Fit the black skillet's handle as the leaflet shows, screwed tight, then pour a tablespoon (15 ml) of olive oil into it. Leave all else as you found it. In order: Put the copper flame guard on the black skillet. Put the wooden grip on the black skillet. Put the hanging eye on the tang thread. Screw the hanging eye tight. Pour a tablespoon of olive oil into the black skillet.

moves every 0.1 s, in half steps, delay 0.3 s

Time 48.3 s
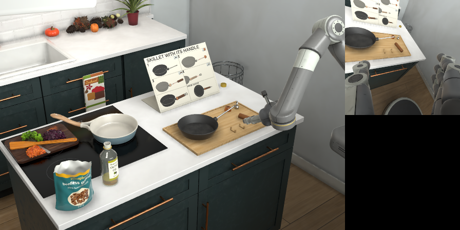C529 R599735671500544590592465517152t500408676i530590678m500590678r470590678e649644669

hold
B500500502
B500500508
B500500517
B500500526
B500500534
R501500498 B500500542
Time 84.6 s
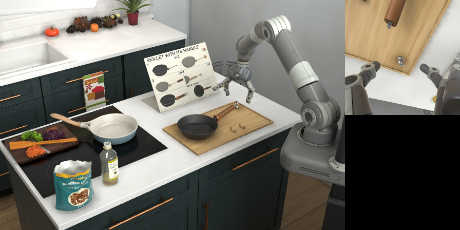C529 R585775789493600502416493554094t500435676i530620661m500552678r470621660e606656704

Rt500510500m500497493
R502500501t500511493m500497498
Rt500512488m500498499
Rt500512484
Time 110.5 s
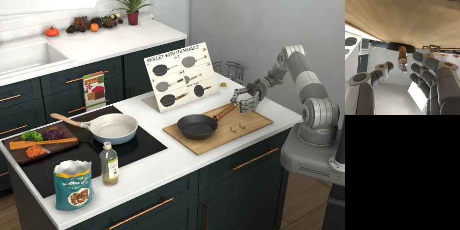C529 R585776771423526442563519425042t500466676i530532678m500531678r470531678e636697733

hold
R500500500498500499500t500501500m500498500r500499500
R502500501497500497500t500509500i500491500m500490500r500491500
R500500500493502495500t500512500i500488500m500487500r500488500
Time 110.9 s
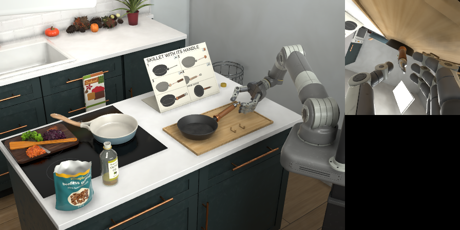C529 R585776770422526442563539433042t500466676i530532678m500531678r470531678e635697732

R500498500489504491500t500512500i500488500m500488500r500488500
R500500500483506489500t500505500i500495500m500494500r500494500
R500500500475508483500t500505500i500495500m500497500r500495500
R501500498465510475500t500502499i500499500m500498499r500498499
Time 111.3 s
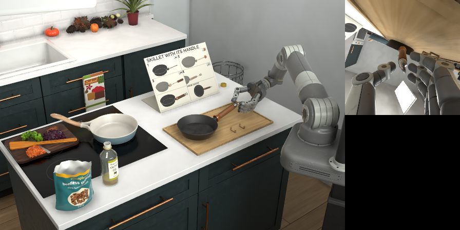C529 R585776770423526442563534431024t500474676i530523678m500522679r470523678e635697733

R500498500451516462500t500507498i500497499m500495498r500496499
R500498500438522452500t500508497i500497499m500494498r500496499
R500498500431524447500t500508497i500496499r500497499
R500500500429524447500m500494498r500498499
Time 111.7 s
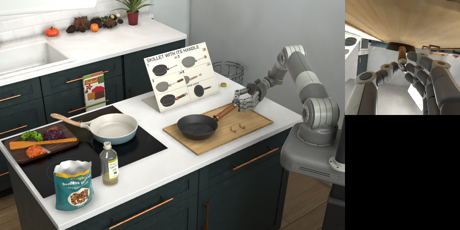C529 R585776770423526442561506421015t500479676i530518678m500518678r470517678e637697733

R500500500429524447500m500494498r500498499
R500500500428524448500t500502500m500495499r500499500
R500498500428522448500m500497499
R500500500429522447500
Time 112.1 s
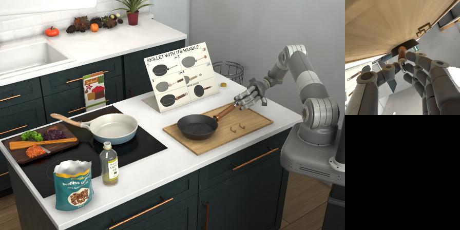C529 R585776770423526442536443426007t500484674i530515677m500514677r470514677e638697733

R500500500429524447500t500501500
R500500500429524447500t500499501i500501501m500499500r500501501
R500500500429524447500
R500500500431524447500t500498501r500501501
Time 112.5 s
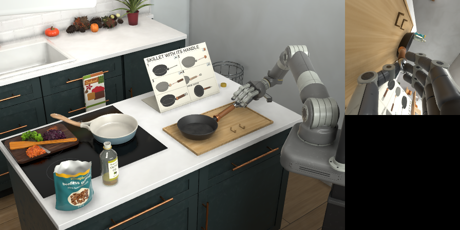C529 R585776770423526442493406467005t500484674i530514677m500513677r470513677e640697733

R500500500430524449500i500501500m500499500
R498500499428524448500r500501500
R498500499429524447500
R500500500431522447500t500499500
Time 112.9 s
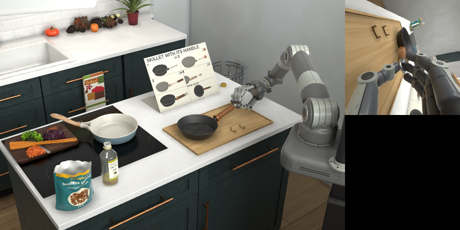C529 R585776770423526442454414523008t500483675i530515678m500514678r470514678e641697733

R500500500440518456500
R498500499455516468500
R498500499476510484500
R501498498493502495500
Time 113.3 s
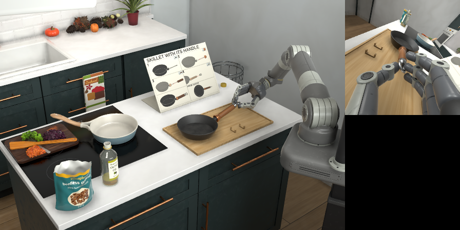C529 R585776771423526442436463567009t500481675i530516678m500514678r470515678e642697733

hold
R500500500500500500500
hold
R498500499502500501500m500499500
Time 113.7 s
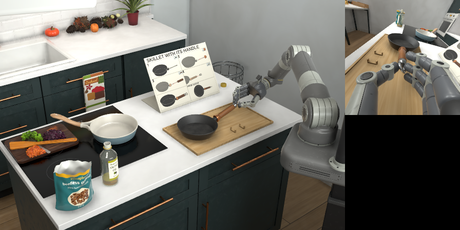C529 R585776770423526442437481575009t500481676i530516678m500514678r470515678e642697733

R498500499511496509500m500499500
R500500500525492519500t500499500i500501500m500501500r500501500
R500500500537488526500t500498500i500503500m500503500r500503500
R500498500546484534500t500496500i500504500m500505500r500505500
R499498497558480544500t500488500i500512500m500515500r500513500
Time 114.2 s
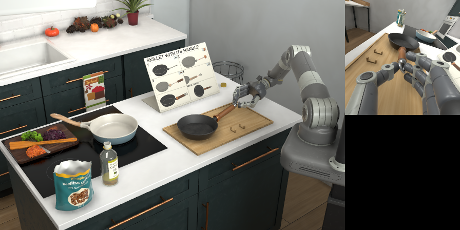C529 R585776770423526442437473573009t500481676i530516678m500513678r470515678e642697733

R501500498566478549500t500487500i500513500m500516500r500514500
R500500500570476551500
R500500500572476552500m500506500
R500500500571476553500
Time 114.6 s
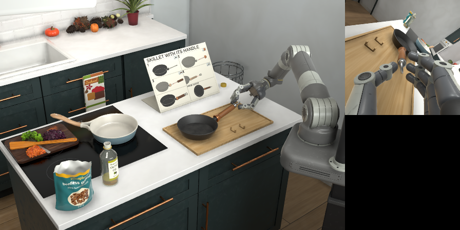C529 R585776770423526442443431545025t500474676i530523678m500523678r470523678e642697733

R501500498571476553500
R501500498573476554500
R500498500575476555500e488500502
R500500500574476557500
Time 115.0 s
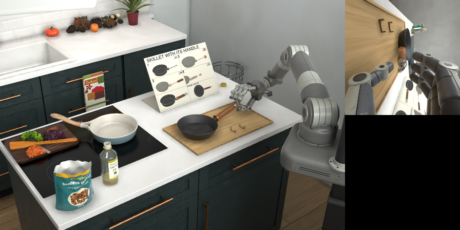C529 R585776770423526442476404490041t500466676i530531678m500531678r470531678e641697733

R498500499576474558500
R501500498576474556500
R500500500575476555500
R500500500575476555500
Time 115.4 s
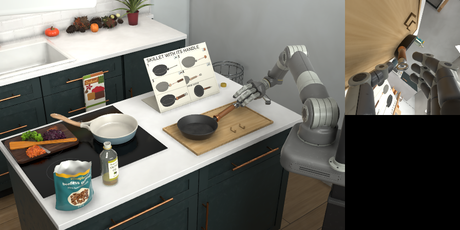C529 R585776770423525442522425438042t500466676i530531678m500531678r470531678e639697733

R500500500575476555500
R500500500564478548500
R501500498551482539500
R500500500531490524500
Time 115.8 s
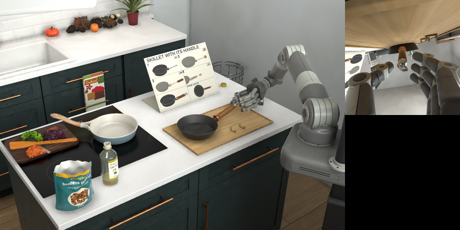C529 R585776770423526442557487419042t500466676i530531678m500531678r470531678e637697733

hold
hold
R501500498497502497500t500502500i500498500m500497500r500498500
R501500498493502495500t500510500i500490500m500489500r500490500
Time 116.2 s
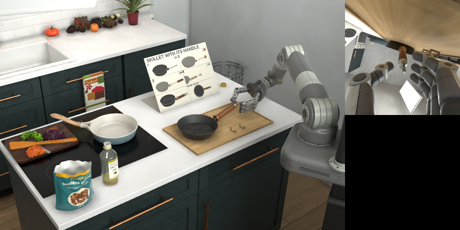C529 R585776770423526442563528428042t500466676i530531678m500531678r470531678e636697733

R500498500489504491500t500512500i500489500m500488500r500489500
R499500502482506486500t500512500i500489500m500488500r500488500
R500500500475508481500t500505500i500496500m500495500r500495500
R500500500467512475500t500505500i500496500m500496500r500495500
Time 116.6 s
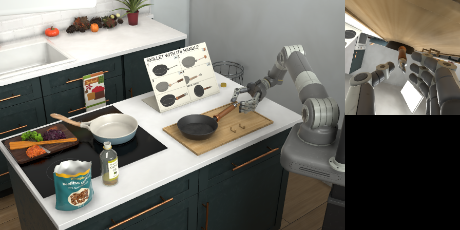C529 R585776770423526442563523426031t500471676i530526678m500526678r470526678e636697733

R500498500448518463500t500502500i500499500r500499500
R500498500434522451500t500506498i500497499m500496499r500497499
R498500499427524446500t500510496i500496498m500494497r500496498
R498498499425524445500t500508497i500497499r500497499
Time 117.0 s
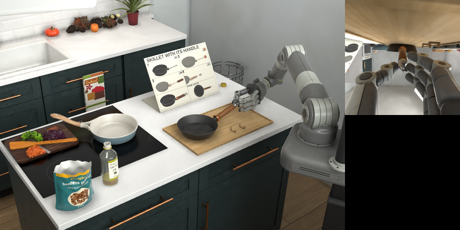C529 R585776770423526442558494419016t500479676i530519678m500519679r470518678e637697733

R500498500425524445500t500506498i500497499m500494498r500497499
R502500501427524446500t500503499i500498500r500499500
R503500499427524446500
R501500498425524445500t500501500
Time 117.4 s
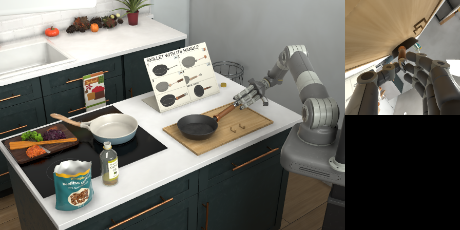C529 R585776770423526442528432433007t500485674i530515676m500516677r470515677e638697733

R500500500426524443500i500500501m500498500
R500500500426524443500m500499500
R500498500427524446500t500500501i500501501r500501501
R500500500427526446500t500499501
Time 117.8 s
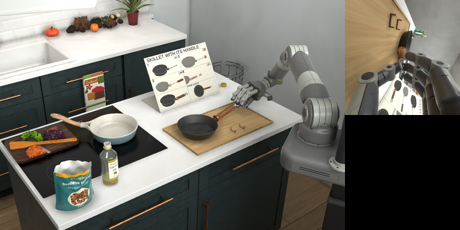C529 R585776770423526442482403481005t500485674i530514676m500513677r470514677e640697733

R500500500425526445500t500499501m500500501r500501501
R500498500425524445500t500499500i500502500
R498500499430522449500t500499500m500501500r500501500
R499500497442520456500t500499500
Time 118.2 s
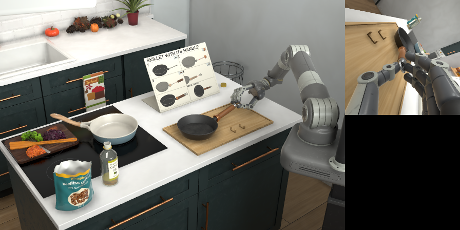C529 R585776770423526442446426539007t500484675i530514677m500514677r470515677e641697733

R499498497459514468500
R498498499480506485500
R500498500494502498500
R500500500t500500501i500500501m500502501
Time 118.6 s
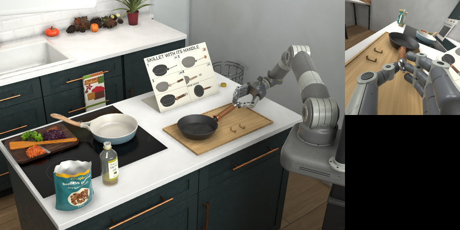C529 R585776770423526442437476574009t500482675i530516677m500515678r470516678e642697733

hold
hold
hold
hold
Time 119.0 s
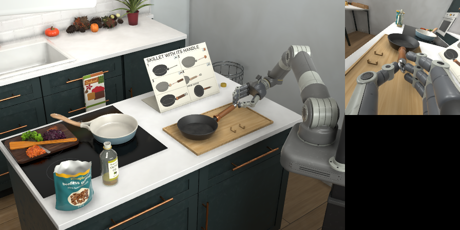C529 R585776770423526442437482576011t500481676i530517678m500516678r470516678e643697733

R500500500511496509500t500492500i500508500m500508500r500508501
R500498500525492519500t500482499i500515500m500515500r500516501
R500498500537488526500
R501500498547484533500t500490500r500509500
R499500497558480544500t500498500
R498500499566478549500
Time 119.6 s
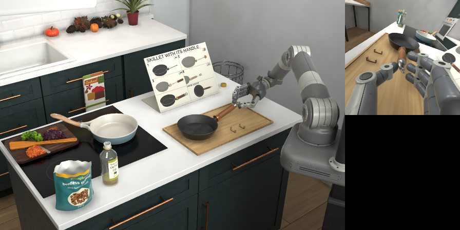C529 R585776770423525442437471572024t500475676i530523678m500523678r470523678e642697733

R500500500571476553500
R500500500575476555500
R500500500575476555500
R501498498575476555500
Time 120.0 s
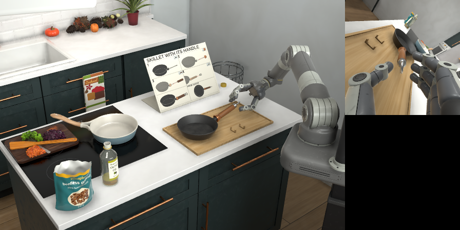C529 R585776770423526442445426540042t500466676i530531679m500531678r470531678e641697733

R501500498575474555500
R500500500575474555500
R500500500574476557500
R500500500574476557500
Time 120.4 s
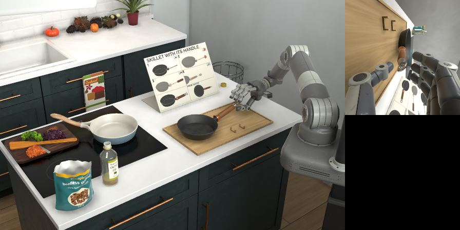C529 R585776770423526442482403481042t500466676i530531679m500531678r470532678e640697733

R501500498575476555500
R500500500576474556500
R500500500576474556500
R500500500573476554500
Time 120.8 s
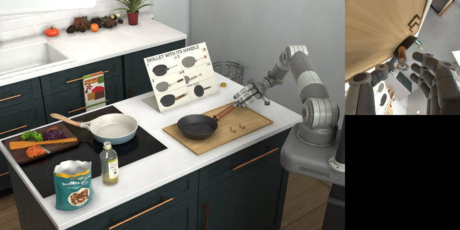C529 R585776770423525442528432432042t500466676i530531679m500531678r470532678e639697733

R501500498561480547500
R501500498546484534500
R500500500526492520500
hold
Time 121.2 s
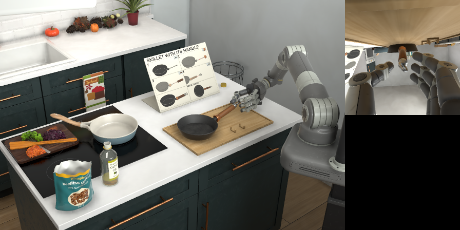C529 R585776770423526442560497420042t500466676i530531679m500531678r470532678e638697733

hold
R498500499495502496500t500505500i500495500m500495500r500495500
R498500499492502494500t500513500i500487500m500487500r500487500
R500498500489504491500i500487500m500487500r500487500
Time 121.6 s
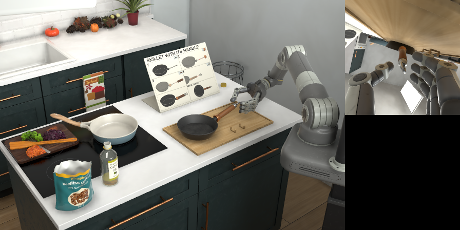C529 R585776770423526442563525427042t500466676i530531679m500531678r470532678e637697733

R502498501484506487500t500502499i500498499m500499499r500499499
R501500498475508481500t500507498i500496499m500496499r500496499
R498500499465512475500t500504500i500496500m500496500r500496500
R500500500449516461500t500506498i500496499m500496499r500496499
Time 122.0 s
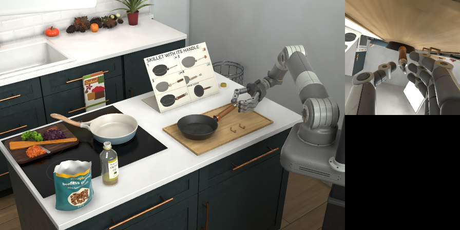C529 R585776770423526442563518424023t500475676i530522679m500522679r470522679e637697733

R500500500434522451500t500511496i500494498m500494498r500494498
R500498500427526446500t500512495i500494498m500493497r500495498
R500498500425524445500t500508497i500497499m500494498r500497499
R502500501425524445500i500498499m500495498
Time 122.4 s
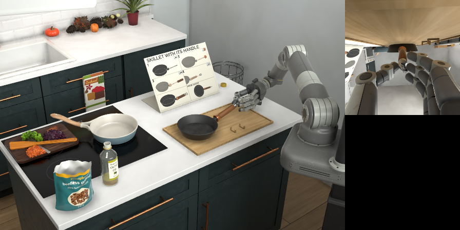C529 R585776770423526442556483419016t500479675i530518678m500519678r470518678e638697733

R502500501426524443500t500504500i500498500m500494499r500497500
R500498500426524443500t500503500m500495499r500498500
R500498500425526445500t500502500
R500500500425526445500m500497500
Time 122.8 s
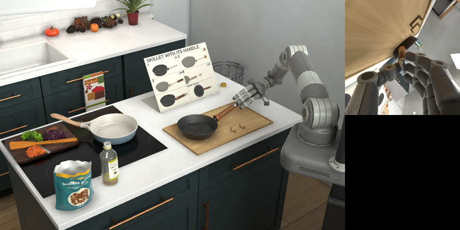C529 R585776770423526442521424439006t500486673i530513676m500516677r470514676e640697733

R500500500425524445500t500500501i500500501m500499501r500500501
R500500500425524445500t500498501i500501501r500501501
R501500498424526442500t500498501
R499500497424526442500t500498501i500501501m500500499r500501501
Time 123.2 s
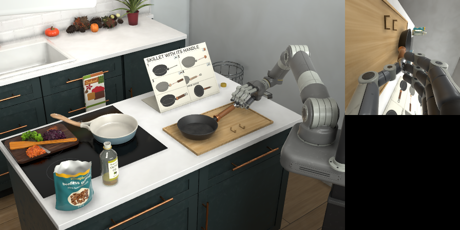C529 R585776770423526442474404492003t500487673i530511676m500514677r470512676e641697733

R498498499427524446500i500502501r500502501
R500498500439520455500t500499501m500501500
R500498500454516466500
R499498497474508480500t500498500i500503500m500503501r500502500
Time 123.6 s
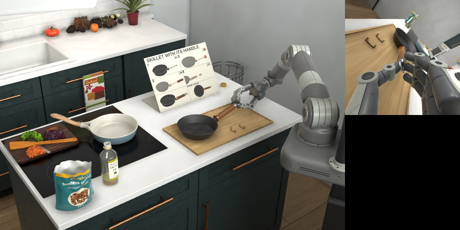C529 R585776770423526442441436550006t500484675i530512677m500514678r470513677e642697733

R499498497492502494500t500498500
hold
Rt500499500
hold
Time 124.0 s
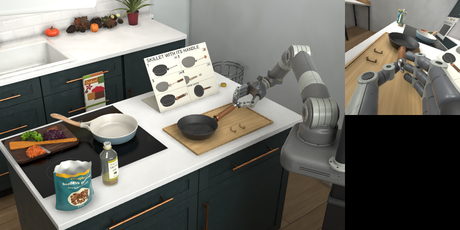C529 R585776770423526442436475573009t500482676i530514678m500515678r470515678e643697733

R500500500504498502500t500493500i500507500m500507500r500507500
R500500500515496511500t500483500i500515500m500515500r500515500
R500500500526492520500t500483500i500514500m500514500r500514500
R501500498538488529500t500490500
R501500498547484537500t500497500r500504500
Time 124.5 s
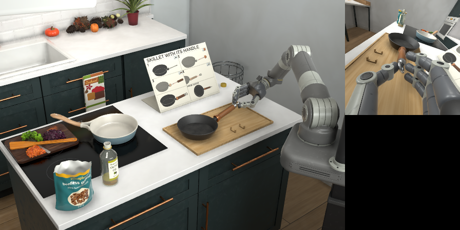C529 R585776770423526442436474573014t500479676i530517678m500517678r470517678e642697733

R498498499560480544500t500501500
R498498499566478549500
R500500500570476551500
R500500500570476551500
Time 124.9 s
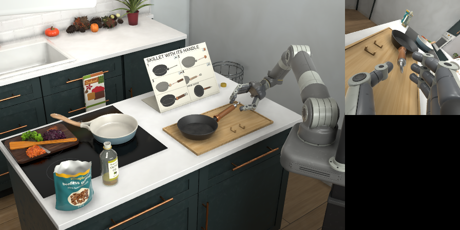C529 R585776770423526442440442555042t500465676i530531678m500531678r470531678e642697733

R500500500569478553500
R501500498569478553500
R501500498570476551500
R500500500570476551500
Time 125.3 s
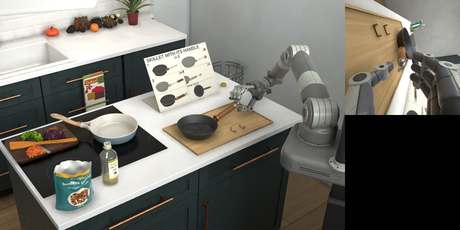C529 R585776770423526442465406505042t500466676i530531678m500531678r470531678e641697733

R500500500570478551500
R500500500569478553500
R500498500569476553500
R500500500570476551500
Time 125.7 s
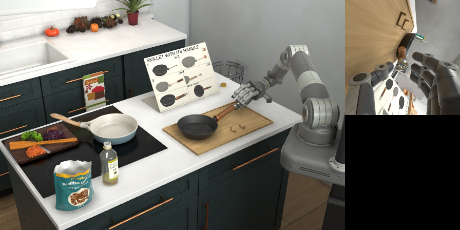C529 R585776770423526442508413451042t500466676i530531678m500531678r470531678e640697733

R500500500570478551500
R501500498568478550500
R501500498568476550500
R500500500566478549500
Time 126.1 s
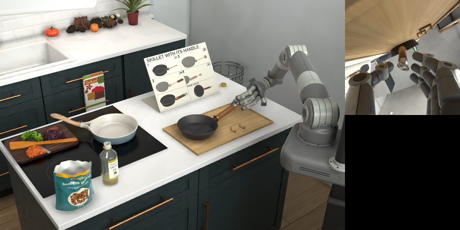C529 R585776770423526442547461421042t500466676i530531678m500531678r470531678e639697733

R500500500556482543500
R500500500540486530500
R498500499520494515500
hold
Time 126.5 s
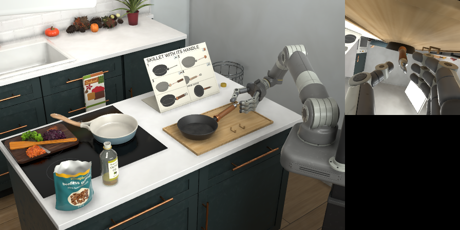C529 R585776770423526442563525427042t500466676i530531678m500531678r470531678e637697733

R500500500500500500500
hold
hold
R501500498496500498500t500506500i500494500m500494500r500494500
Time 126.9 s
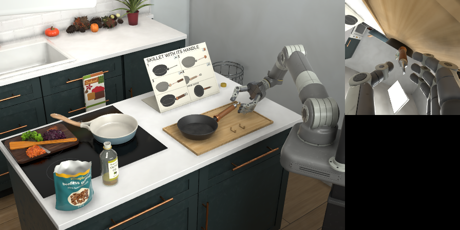C529 R585776770423526442562547437042t500466676i530531678m500531678r470531678e637697733

R501498498493502495500t500512500i500488500m500488500r500488500
R500498500489504491500t500512500i500488500m500488500r500488500
R498500499484506487500t500502500i500499500m500499500r500499500
R498500499475508481500t500507498i500497499m500497499r500497499
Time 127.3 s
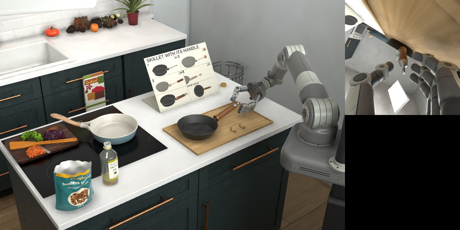C529 R585776770423526442563546437040t500467676i530530678m500530678r470530678e637697733

R500500500465512475500t500504500i500496500m500496500r500497500
R502500501449518461500t500506498i500497499m500497499r500497499
R500500500432522450500t500512496i500494498m500494498r500494498
R500498500427524446500t500501500i500498500m500498500r500498500
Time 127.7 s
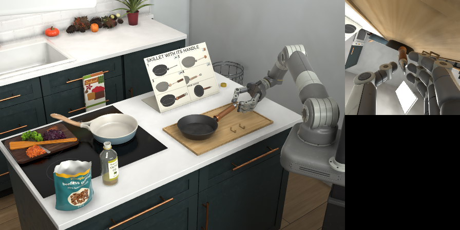C529 R585776770423526442564530429023t500476676i530522678m500522678r470522678e637697733

R500498500425524445500t500502500i500499500m500498500
R500498500425526445500t500505499i500498500m500495499r500498500
R498500499426526443500t500510496i500495498m500493497r500496498
R498500499424524442500t500507497i500496499m500494498
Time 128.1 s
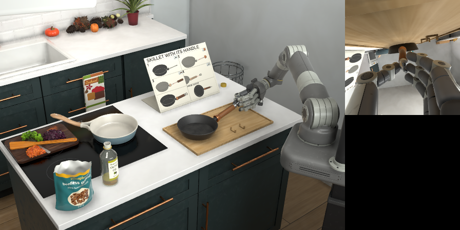C529 R585776770423526442551472419011t500484674i530516677m500518677r470517677e639697733

R500498500425524445500t500505499i500497500m500494499r500497500
R502500501425524445500t500500501i500500501m500496500r500499501
R502500501427524446500m500497500r500500501
R500500500439522453500t500500501m500498500
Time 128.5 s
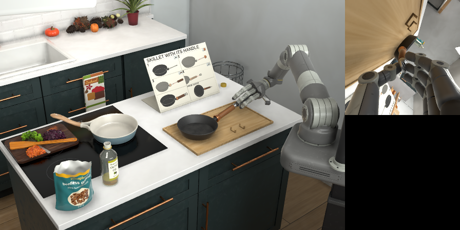C529 R584776770423526442512416447004t500488673i530513676m500515677r470514676e640697733

R500500500452516465500t500499501m500499500
R500498500474508480500t500499501i500501501r500501501
hold
hold
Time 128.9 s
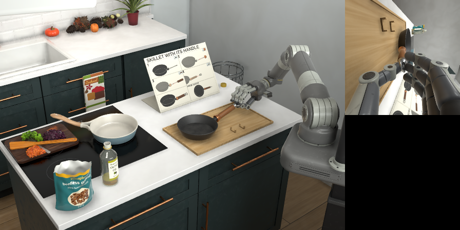C529 R585776770423526442469405498004t500487674i530513677m500514677r470513677e641697733

R499500497500500500500t500499500
hold
R500500500501500503500
R500500500511496509500m500499500
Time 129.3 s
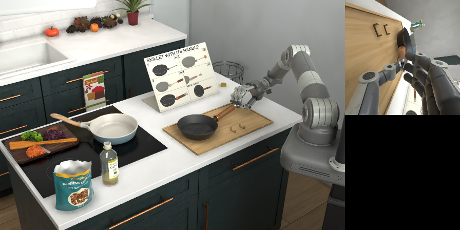C529 R585776770423526442461409511006t500485675i530514678m500514678r470514678e642697733

R500500500525492519500i500501500m500501500r500501500
R500500500537488526500t500498500i500503500m500503500r500503500
R501500498546484534500t500494500i500506500m500506500r500506500
R501500498558480544500t500486500i500514500m500514500r500514500
R500500500566478549500t500484500i500515500m500515500r500514500
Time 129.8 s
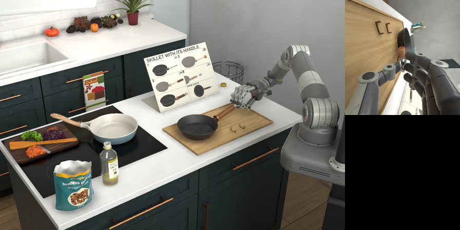C529 R585776770423526442468405501006t500484675i530514678m500514678r470514678e641697733

R500500500569478553500
R500500500571476553500
R501500498571476553500r500502500
R500500500573476554500
